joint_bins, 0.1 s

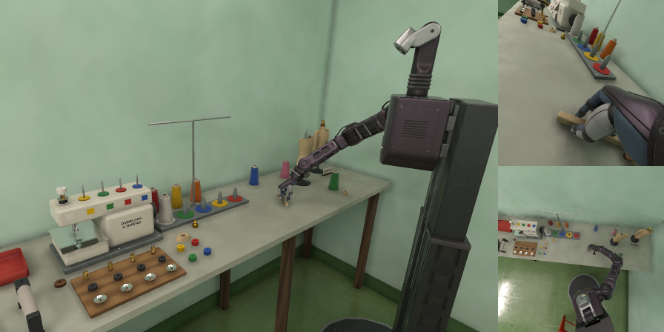R joints 50 49 -89 69 116 -19 -28, 500 -221 18, -12 27 -95, 92 39 0, 2, tips 12 28 104, 15 48 106, 6 37 55, -8 33 50, -18 33 45. Torso joints 762. Base. Camera 175 1135 625, 34 -89 -30, -93 -37 5

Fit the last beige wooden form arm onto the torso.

139 136 121 136 116 123 134 2 128 128 128 128 128 128 128 128 128 128 128 128 128 128 128 128 128 128 128
